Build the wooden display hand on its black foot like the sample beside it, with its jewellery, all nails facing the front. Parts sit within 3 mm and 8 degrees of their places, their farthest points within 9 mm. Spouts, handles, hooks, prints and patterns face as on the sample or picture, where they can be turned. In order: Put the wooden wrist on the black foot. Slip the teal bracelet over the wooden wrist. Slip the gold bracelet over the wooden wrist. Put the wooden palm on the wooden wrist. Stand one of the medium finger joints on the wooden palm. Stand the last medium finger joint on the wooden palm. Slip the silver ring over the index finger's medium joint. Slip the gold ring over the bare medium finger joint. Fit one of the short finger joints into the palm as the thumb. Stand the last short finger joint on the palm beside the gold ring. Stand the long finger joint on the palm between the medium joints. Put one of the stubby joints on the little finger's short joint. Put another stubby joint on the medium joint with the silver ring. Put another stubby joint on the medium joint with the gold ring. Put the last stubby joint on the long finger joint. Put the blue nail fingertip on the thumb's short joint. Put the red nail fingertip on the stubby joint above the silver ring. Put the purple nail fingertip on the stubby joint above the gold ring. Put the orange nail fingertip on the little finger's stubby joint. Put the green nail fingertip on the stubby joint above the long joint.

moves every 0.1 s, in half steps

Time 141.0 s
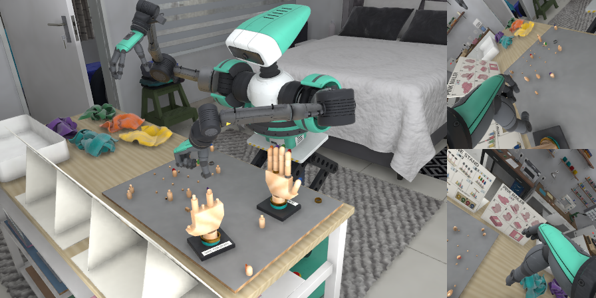C526 R417583575499600501429500430096t515488623i521606624m504606625r487607622l472604602e430600649 L474635486500600499560500420030t516484608i516422608m506456574r490460566l478461559e567591480

L503532606501520501500t500495498i500503499m500500498r500500499l501499499
L505534608501520499500t500501500i500500499m499500500r500500501l501500500e496498501
L505534608501522499500t500497500i500504499m500500499r500500499e489496503
L503534606501522499500t500500499i500500499m500500501r500500501l500500501e480492506
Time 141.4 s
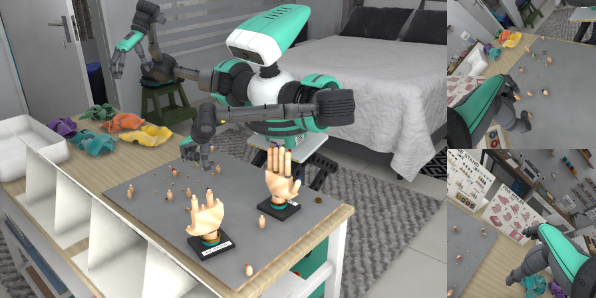C526 R417583575499600501429500430096t515488623i521606624m504606625r487607622l472604602e430599649 L475642509501600499547499412027t516482608i516425608m506456573r490460565l479461559e567591480

L503534606501522501500e477494505
L503534606501520501500i500499500e470496507
L505534608500520500500t500501500e462496510
L503534606500520500500e455500511
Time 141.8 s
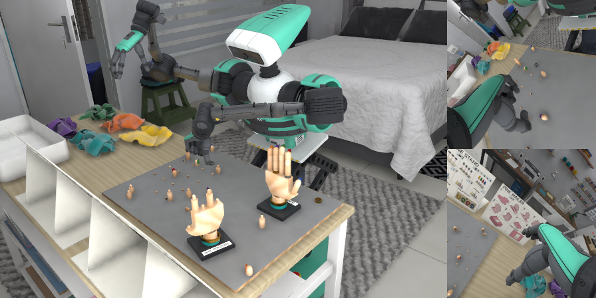C526 R417583575499600501429500430096t515488623i521606624m504606625r487607622l472604602e430599649 L476648528500600499535499406027t516482606i516424608m506456574r490460566l479461560e560590482

L503534606501520501500e452500514
L503534606503520500500e445500518
L503536606501520499500e439498524
L503534606500522500500e436498529
